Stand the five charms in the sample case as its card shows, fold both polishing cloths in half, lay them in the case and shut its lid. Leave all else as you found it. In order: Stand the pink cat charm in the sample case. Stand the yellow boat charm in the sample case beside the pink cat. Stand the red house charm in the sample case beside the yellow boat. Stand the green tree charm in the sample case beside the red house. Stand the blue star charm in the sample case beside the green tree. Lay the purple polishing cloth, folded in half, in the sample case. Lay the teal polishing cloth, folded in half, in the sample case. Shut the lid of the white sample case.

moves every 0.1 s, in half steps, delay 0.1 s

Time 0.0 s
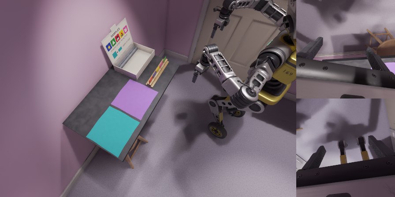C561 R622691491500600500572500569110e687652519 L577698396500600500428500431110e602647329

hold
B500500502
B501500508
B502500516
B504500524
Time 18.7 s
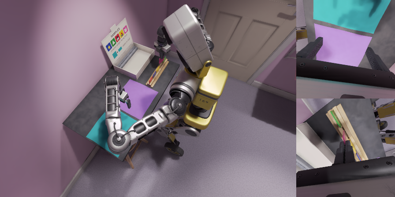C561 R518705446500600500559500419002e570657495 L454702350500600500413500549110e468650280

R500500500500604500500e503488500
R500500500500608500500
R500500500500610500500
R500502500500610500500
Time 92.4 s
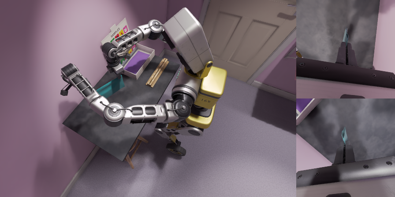C561 R449685387500600500563500422002e504637434 L409685354500600500437500578002e461644306

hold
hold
R503500517501498501500 L506500514501498501500
R507500538503496503500 L513500533504496504500
R511500565506494506500 L519500557504494507500
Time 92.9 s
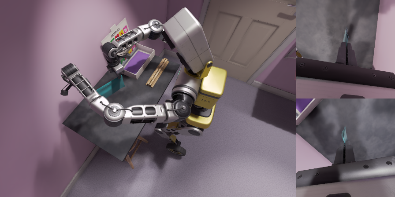C561 R450685389499600501564501423002e505637437 L409685356499600501436499577002e461644307

R515500584508492509500 L525500574506492509500
R516500599507490510500 L532500586508490509500
R516498605507490510500 L535498592511490511500e498490530
R518498606510490510500 L535498595511490511500e501488533
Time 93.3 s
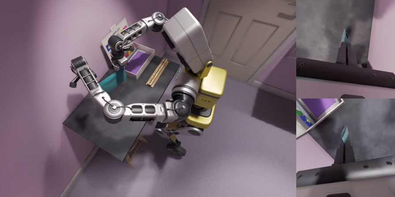C561 R453685408492600505569509428002e512635456 L415685372492600506431491572002e461643312

R519498608511488511500 L533498594510488510500e501488544
R519500608511488511500 L533500594510488510500
R519500608510490510500 L533500594510490513500
R518498606510490510500 L535500595510490513500
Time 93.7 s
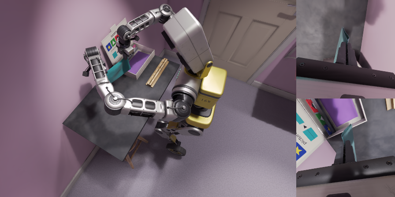C561 R457685432483598512573521435002e524636472 L423685393483598512427480565002e461642323

R516498608508488511500 L533500594511488511500
R516500608510488513500 L533498594510488510500
R518500606511490511500e569512547 L533498594510488510500e518490569
R518498606510490510500e569512541 L533498594510490513500e522488571
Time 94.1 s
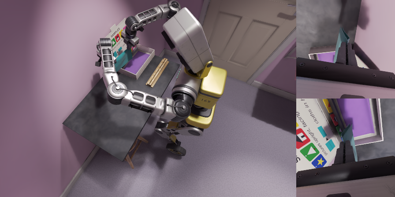C561 R460685455473595517576531443002e538639484 L430685414474595517424469557002e464641337

R518498606510488510500e569520539 L533498594510490513500e526494572
R518498606511488511500e568524534 L533498594511488511500e532500575
R516502605508490511500e565526529 L532502589510488510500e536504577
R514518591507492510500 L529518578508492509500e534512571
